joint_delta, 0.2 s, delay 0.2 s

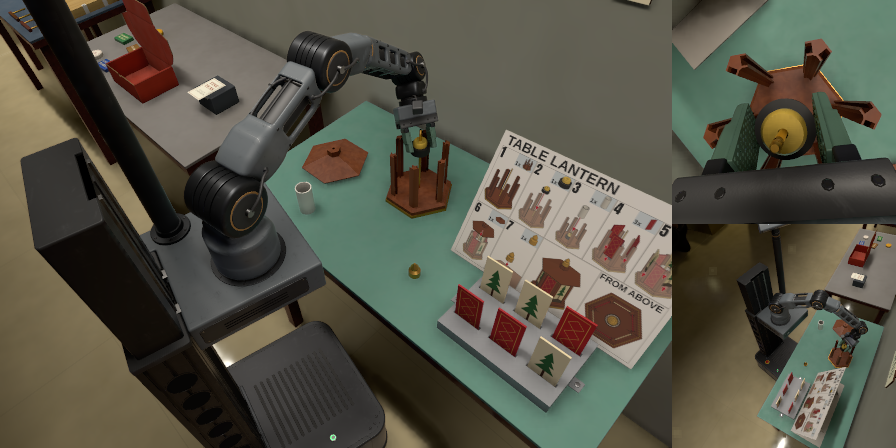R joints -21 59 67 -28 80 -40, 570 99 957, -18 -57 -80, -95 30 0, 48. Torso joints 585. Base. Camera -14 -669 1754, 26 62 -74, 86 -49 -11

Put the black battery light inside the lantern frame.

R499537491495473511512 B500500500
